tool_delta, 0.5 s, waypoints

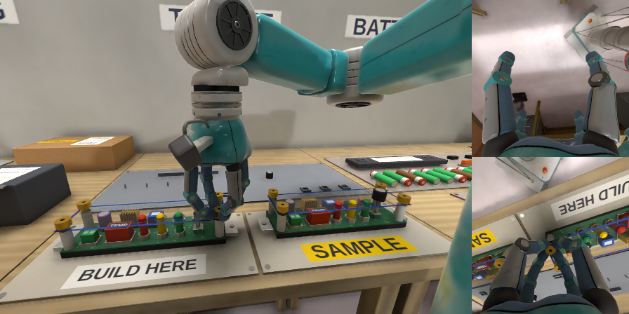R -23 150 241, 0 100 1, -54 -1 84, 10, tips 0 -11 121, 12 0 122, 0 12 121, -11 0 122. L -446 -91 -215, 0 100 0, 70 0 72, 126, tips 0 73 123, 73 0 123, 0 -73 123, -73 0 123. Base. Head -46 17. Camera 1056, 0 29 96, 100 0 0

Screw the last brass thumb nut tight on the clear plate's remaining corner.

R499500499501500611503t500498500i502500500m500502500r497500500 L500500500 B500500500
